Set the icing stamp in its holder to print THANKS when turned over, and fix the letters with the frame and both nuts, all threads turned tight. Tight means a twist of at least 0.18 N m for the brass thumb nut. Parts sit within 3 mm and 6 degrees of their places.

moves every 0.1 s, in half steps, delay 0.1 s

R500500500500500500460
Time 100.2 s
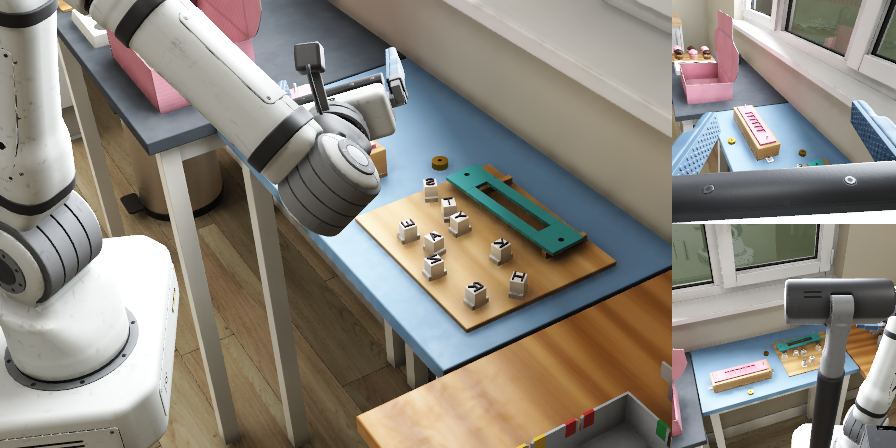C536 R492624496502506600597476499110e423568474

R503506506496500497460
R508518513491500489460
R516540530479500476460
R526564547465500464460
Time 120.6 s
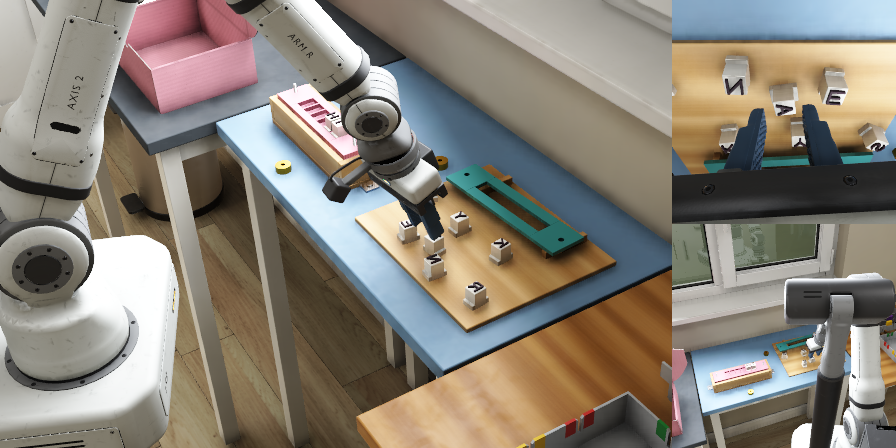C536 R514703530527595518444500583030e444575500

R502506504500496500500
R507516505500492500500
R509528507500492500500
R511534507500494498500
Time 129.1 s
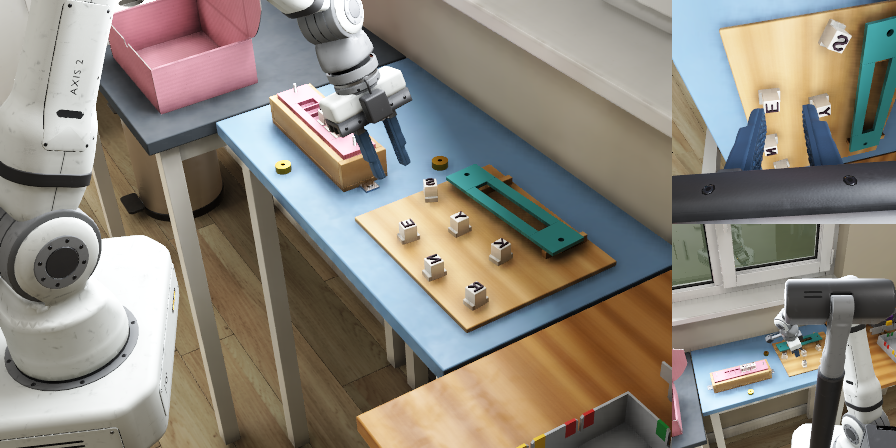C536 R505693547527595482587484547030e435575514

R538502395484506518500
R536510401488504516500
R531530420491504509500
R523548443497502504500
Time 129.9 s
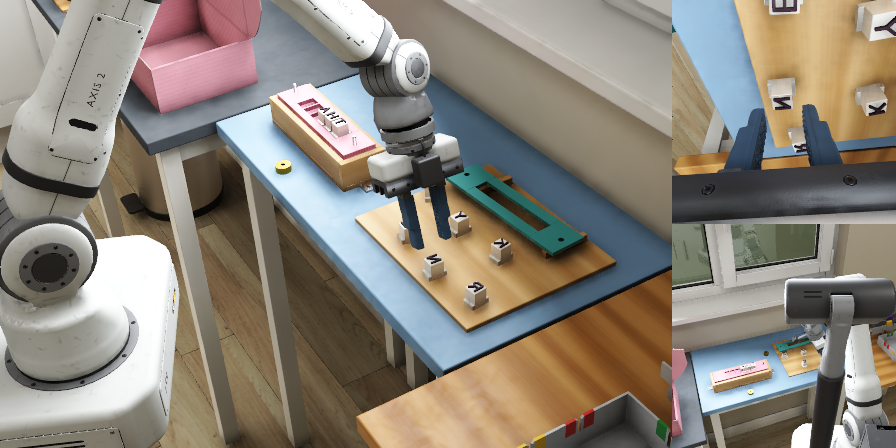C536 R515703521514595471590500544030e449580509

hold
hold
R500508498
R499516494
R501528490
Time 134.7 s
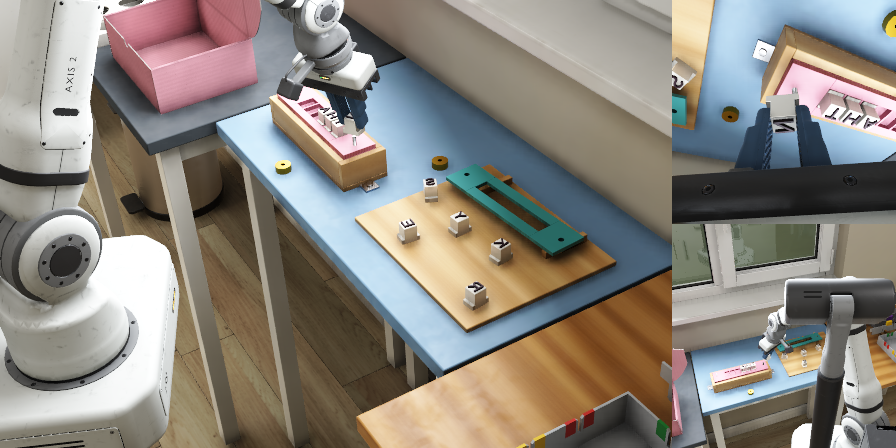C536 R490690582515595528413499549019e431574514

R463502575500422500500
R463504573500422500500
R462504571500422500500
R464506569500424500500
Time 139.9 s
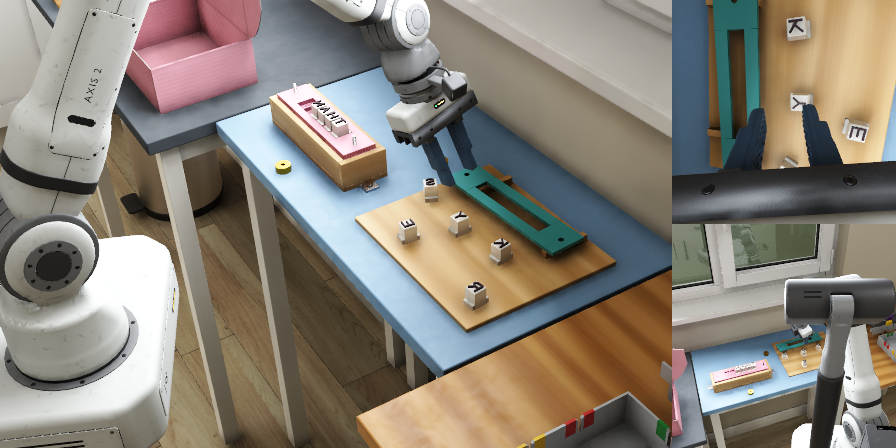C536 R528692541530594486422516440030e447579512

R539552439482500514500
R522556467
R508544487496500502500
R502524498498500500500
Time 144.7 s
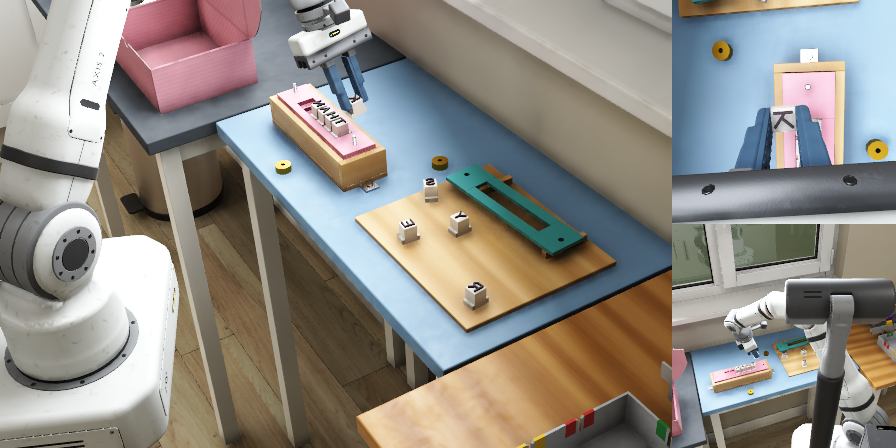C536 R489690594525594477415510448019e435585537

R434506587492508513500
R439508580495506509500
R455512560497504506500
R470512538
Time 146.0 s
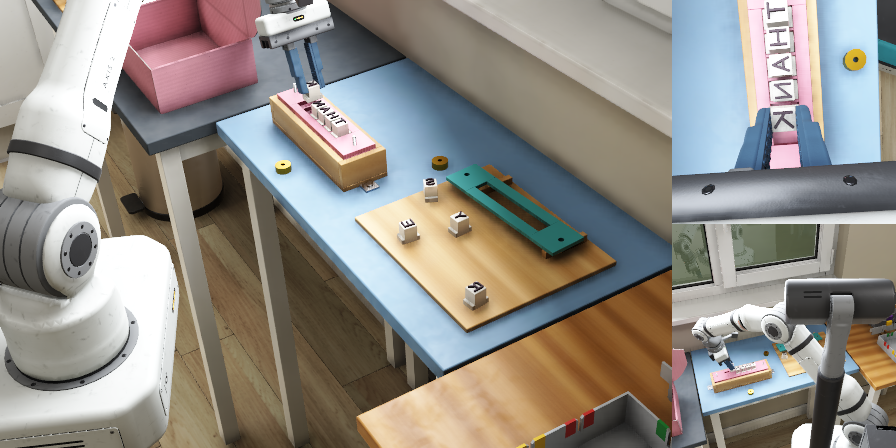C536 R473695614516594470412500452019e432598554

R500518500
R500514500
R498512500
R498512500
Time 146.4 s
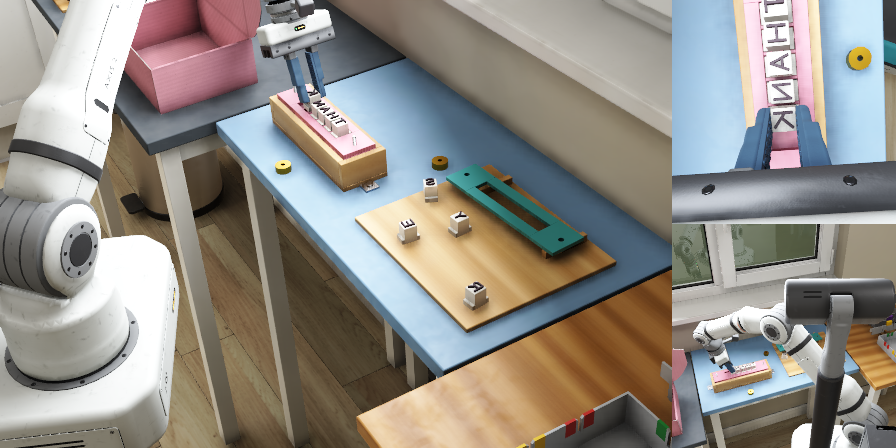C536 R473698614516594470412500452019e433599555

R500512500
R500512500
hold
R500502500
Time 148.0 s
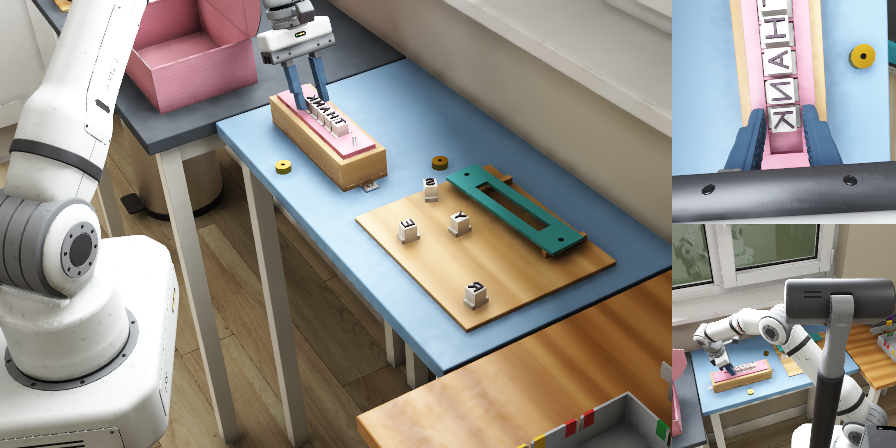C536 R473700614516594470412500452030e433600556

R535462459515542478500
R546472446525554471500
R549482442530558468500
R551492441537562469500
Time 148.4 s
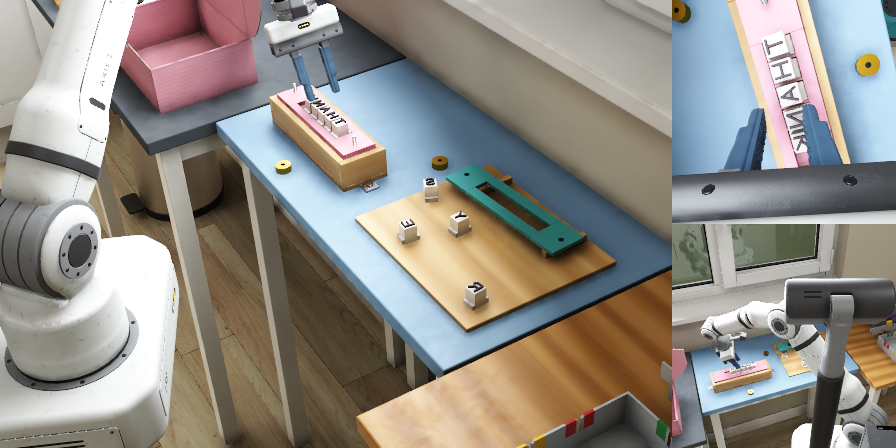C536 R479693607522594475404516476030e433593548

R551496441539562473500
R551498439540562479500
R551500439540564483500
R551498437541566489500
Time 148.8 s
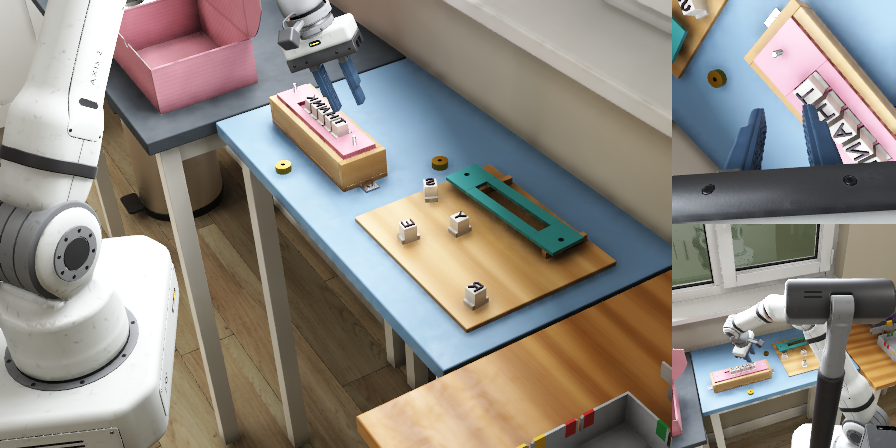C536 R490693595531594488409534524030e433584536

R551500435537568491500
R552498433534570494500
R554502433532570496500
R554506431530572498500
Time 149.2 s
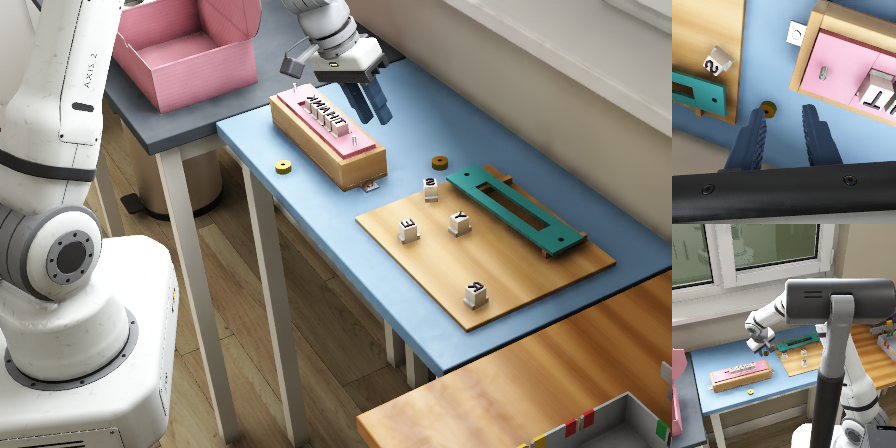C536 R500693582534594497434526571030e435580527

R552514431530570498500
R549530438530566498500
R542544445528556501500
R528548464518536500500
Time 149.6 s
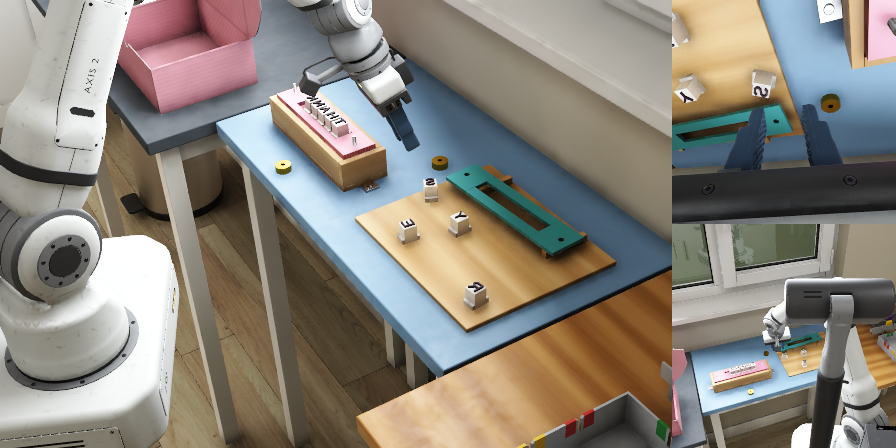C536 R511695569534594500476508597030e440579521

R512540484508516501500
R502522498502504500500
hold
hold
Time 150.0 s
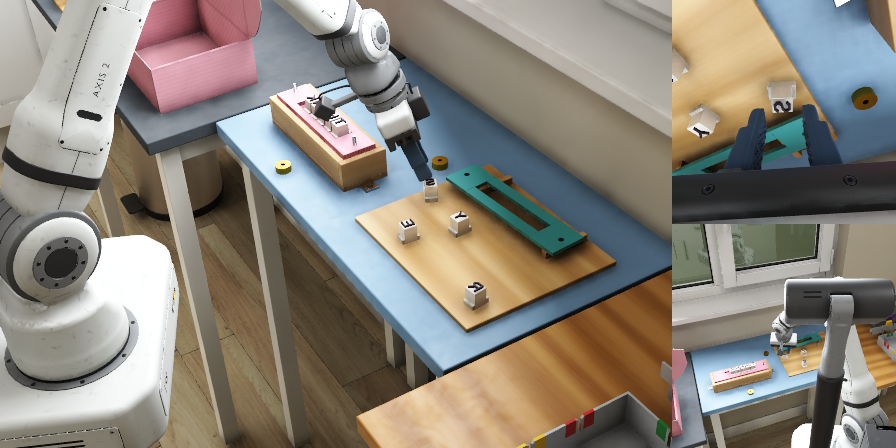C536 R515703564534594503493500600030e445582521

hold
R502506500500504500500
R506514499500506500500
R510528499500506500500
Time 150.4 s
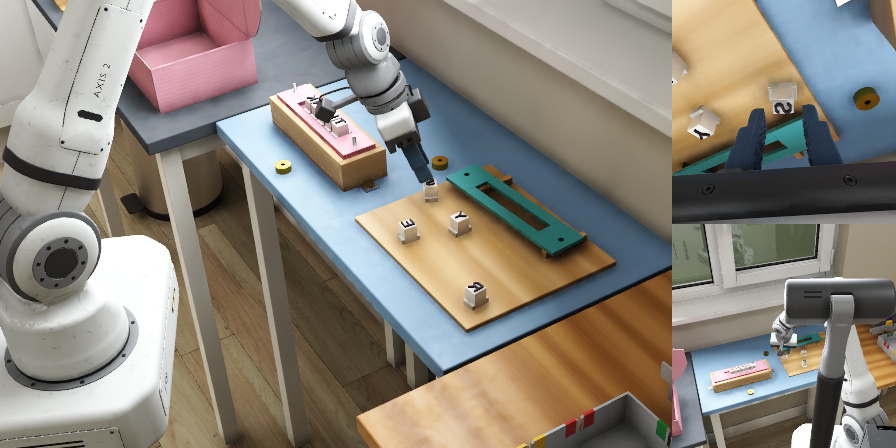C536 R515705564534594502495500600030e446583522

R514534500500504500500
R512532501
R508522501
hold
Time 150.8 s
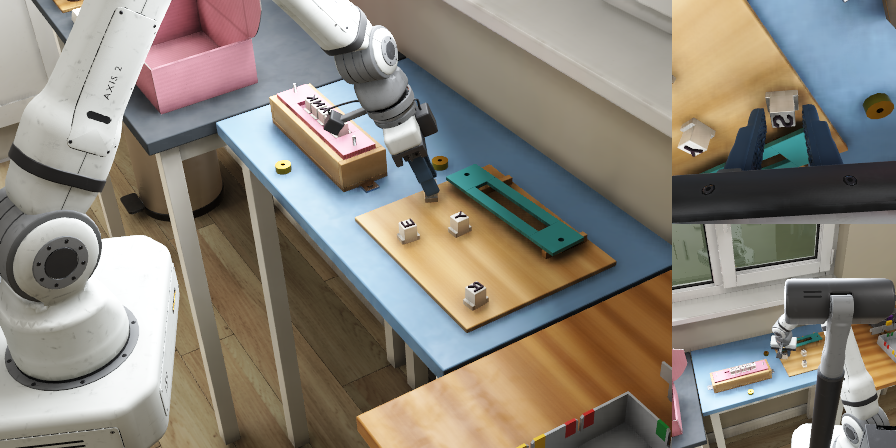C536 R518710564534594501497500600030e450585524

R502502500
R500500500
hold
hold
R500498500500500500484
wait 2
R500500500
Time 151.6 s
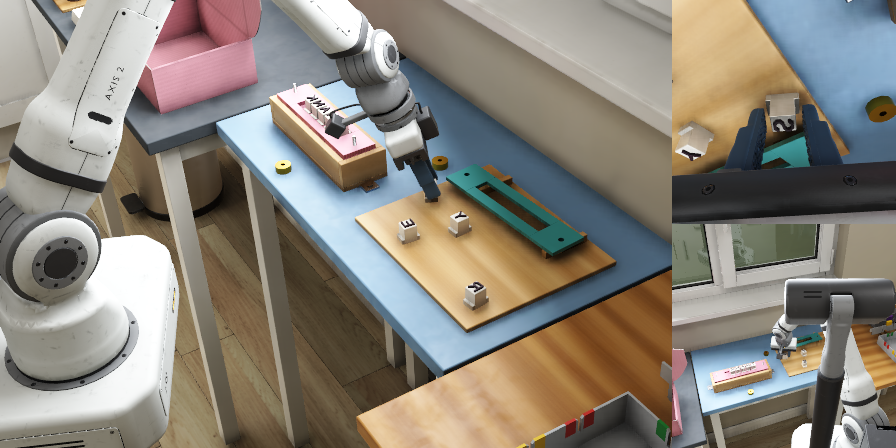C536 R518711564534594501497500600030e451586524

hold
hold
hold
hold
hold
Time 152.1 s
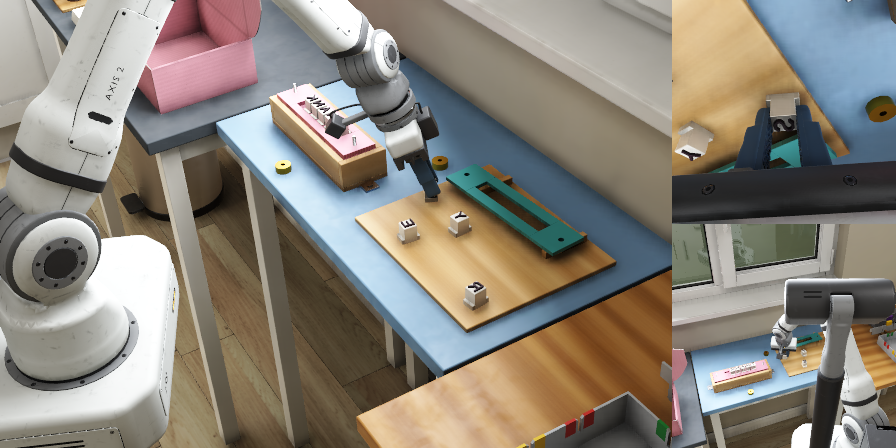C536 R518711564534594501497500600019e451586524

R500500500500500500494
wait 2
R500486500
R498468502500498500500
R489440511500488500500
R479424527500474500500
R464424549500452500500
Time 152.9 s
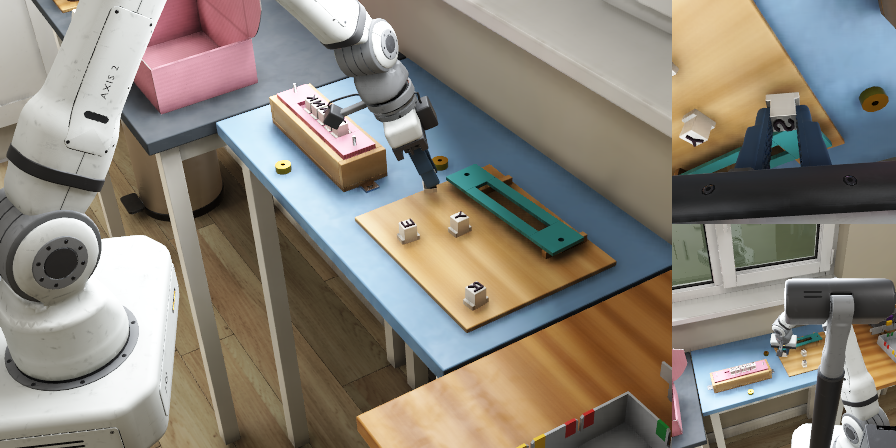C536 R517703566534594503492500600019e445582521

R449436565500436500500
R440456574500426500500
R439470576500424500500
R439484576500422500500
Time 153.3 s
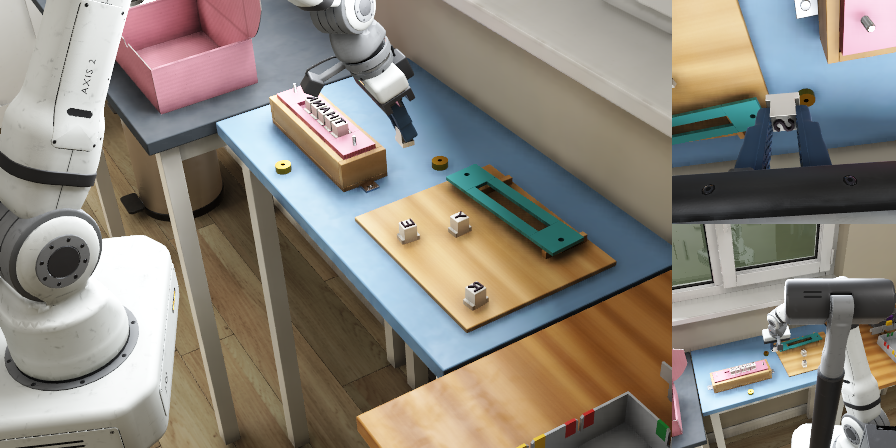C536 R508692577531594515456500590019e438578519

R439490576500422500500
R438496574500422502500
R436498574500422502500
R436500574500422500500
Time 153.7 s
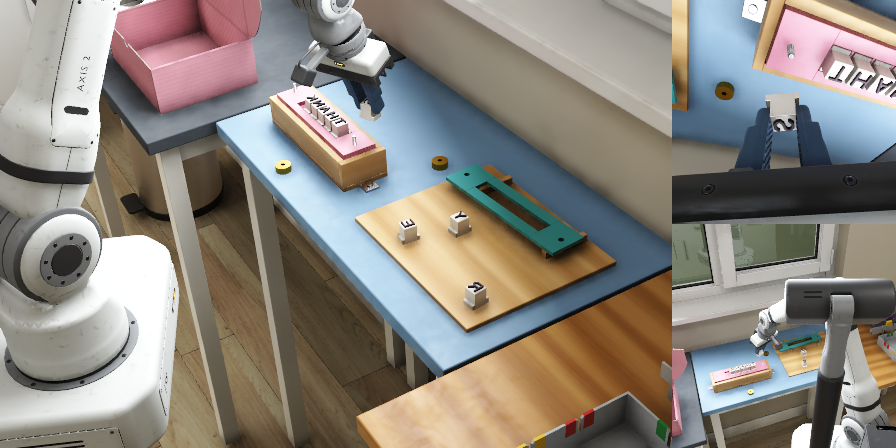C536 R495690592519594529416500555019e435577521

R436500572500420500500
R436502570500422500500
R438504570500422500500
R437506566500426500500
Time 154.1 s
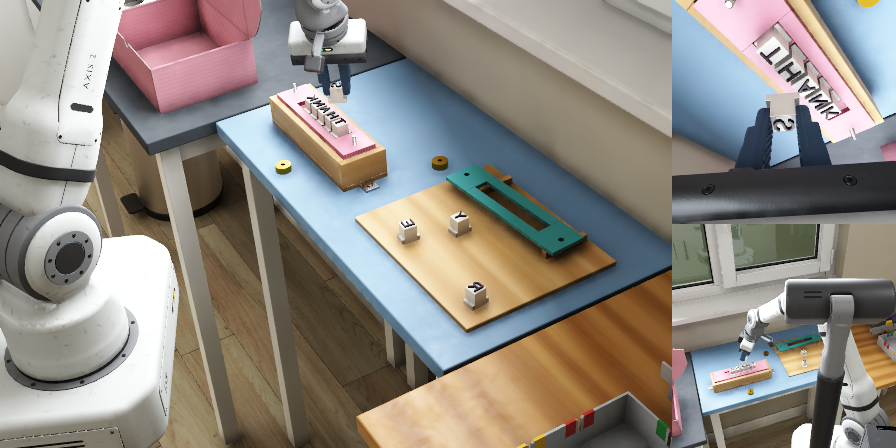C536 R483690606501594534400500504019e436580527

R445508561500432500500
R459510545500450500500
R473512527500466500500
R487508512
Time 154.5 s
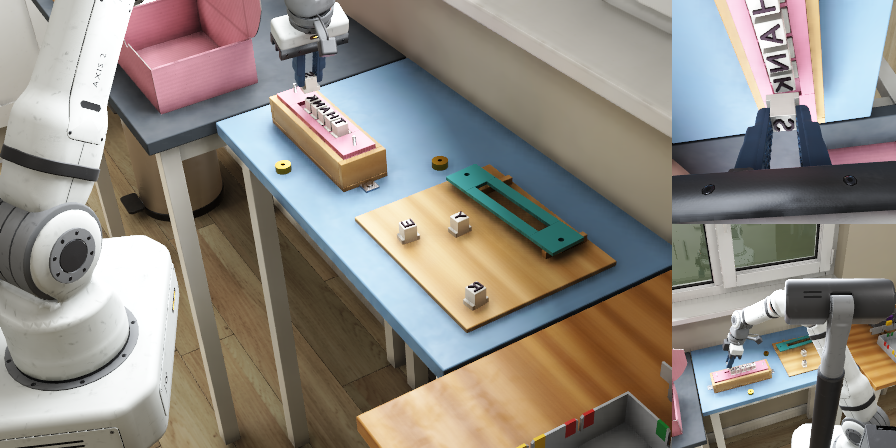C536 R471691618486594531409500459019e437585536

hold
hold
hold
hold
R502508500502498502500
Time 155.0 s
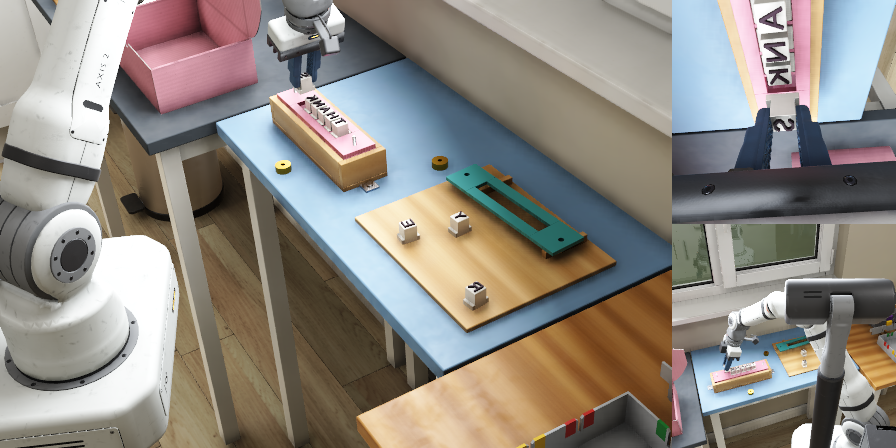C536 R470692620484594530412500453019e437586537

R502516500
R502524500
R500522500
R500518500
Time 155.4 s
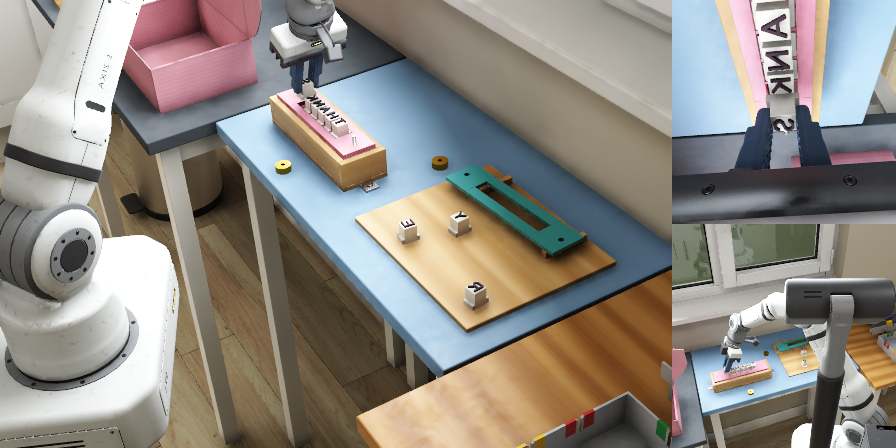C536 R470696620483594531412500452019e438587538

R500514500
R500512500
R500512500
R500512500
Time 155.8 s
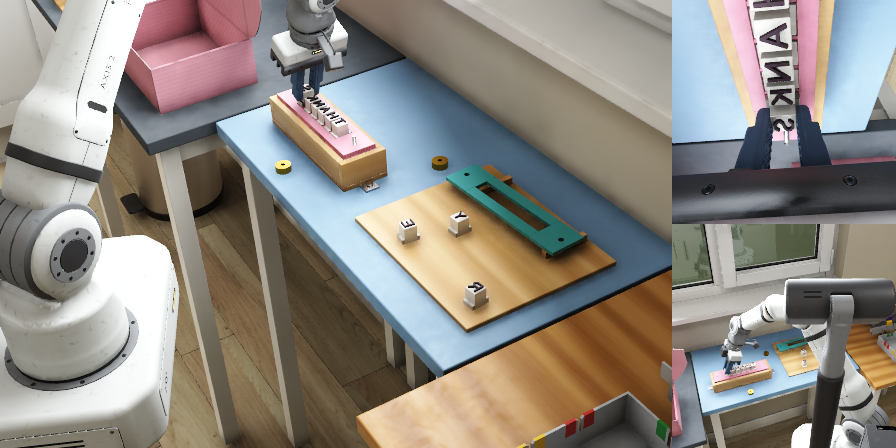C536 R470699620483594531412500452019e439589539

R500512500
hold
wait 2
R500502498500500500511
hold
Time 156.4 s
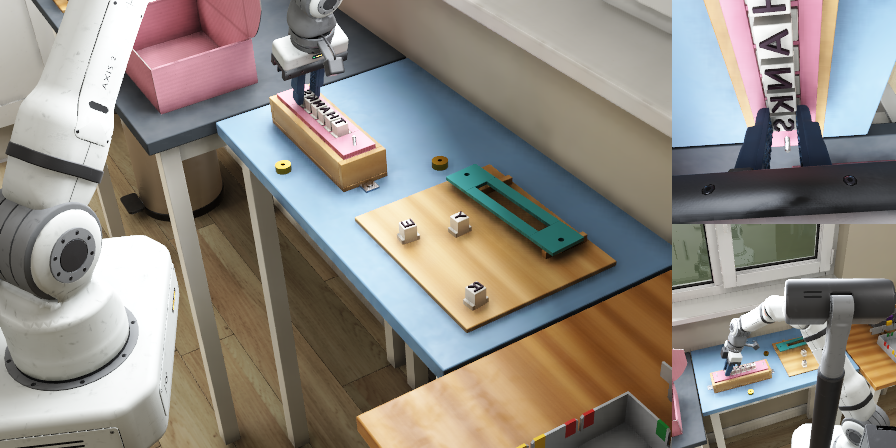C536 R470700620483594531412500452019e440589540

hold
hold
hold
hold
R500484500
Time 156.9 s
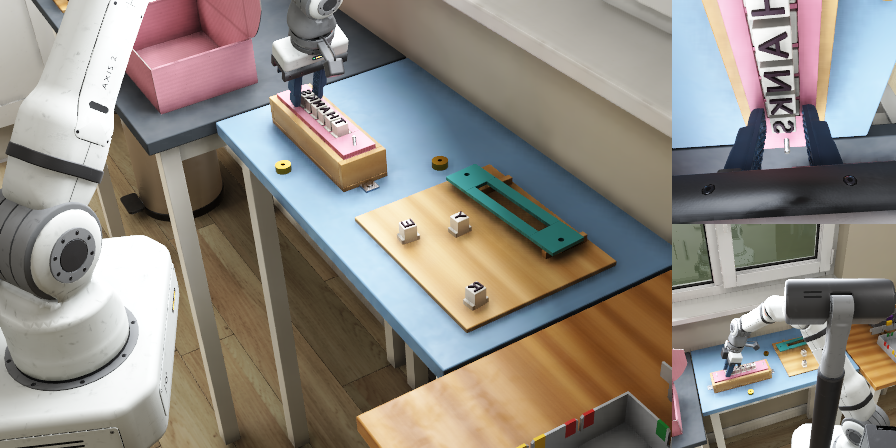C536 R470701620483594531412500452030e440589540

R503470496
R520458479
R542458461502500498500
R563470442502500496500
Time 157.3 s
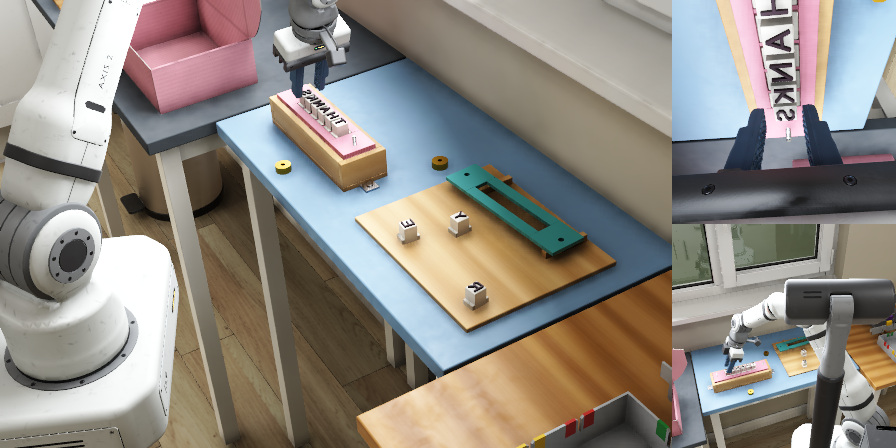C536 R473695617483594531412500452030e439587538

R576486428503498494538
R581498424503498494500
R583500421503500492500
R583500421503500490500
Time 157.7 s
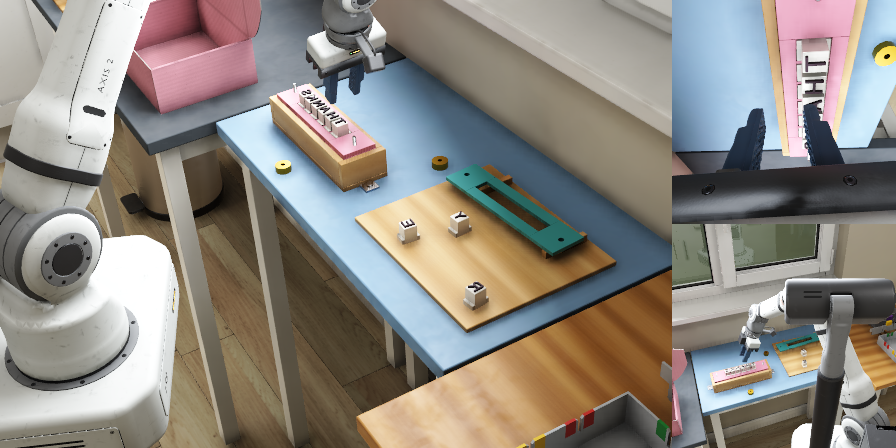C536 R490692601487593533413505451041e444584527

R583500421503500490500
R583500421501500492500
R583500419500498496500
R581500420
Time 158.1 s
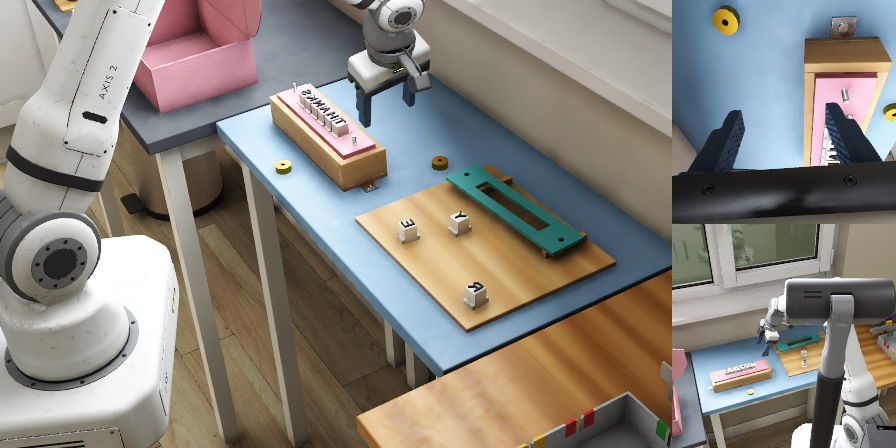C536 R505692588492593535413511451068e449584522

R581500420500498502500
R579500420498496504500
R579500420497496508500
R579500420495496509500
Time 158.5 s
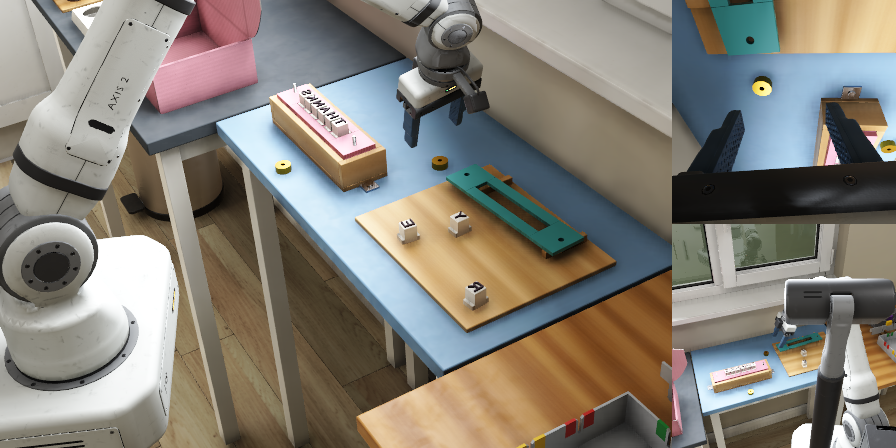C536 R521692572489593534414509449068e457587515

R579502420495496509500
R577502420495496509500
R575510424495498507500
R563530438497498504500
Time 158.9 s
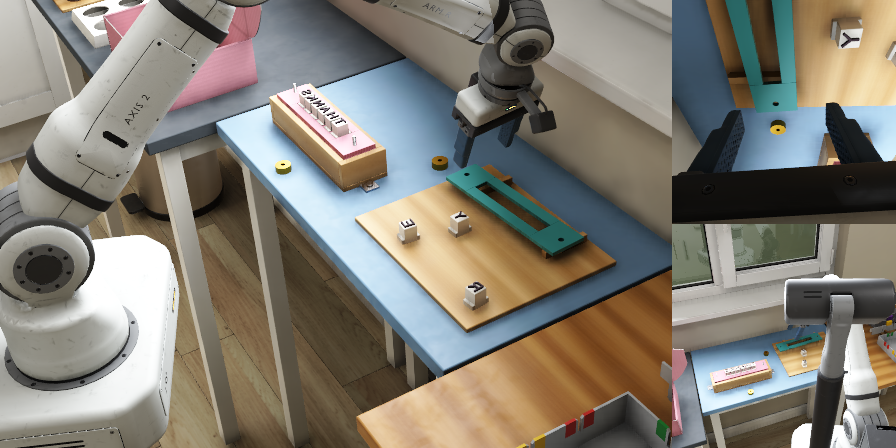C536 R539693554482593531416501446068e472596509

R545550454
R525552475
R509540491500500500500
R502520500
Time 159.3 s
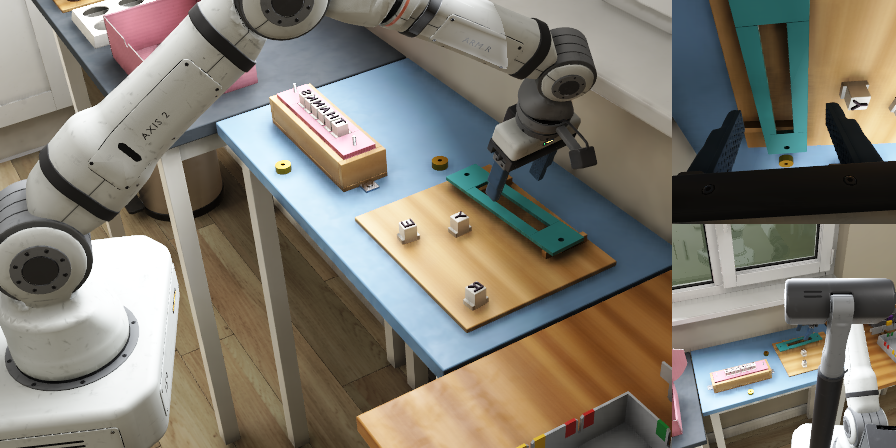C536 R546701548480593530416500446068e478603507

R500508500
hold
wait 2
R498506504
R497514508
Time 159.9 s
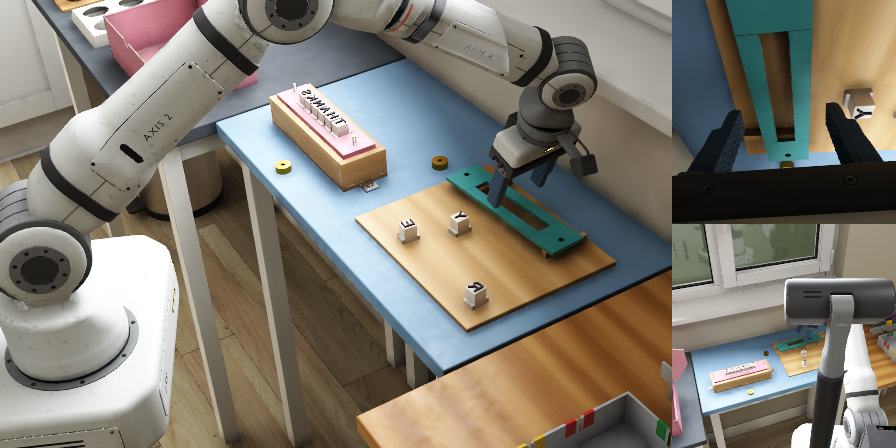C536 R546703548480593530416500446068e479604507

R494526513
R494532515
R494532513
R495524509
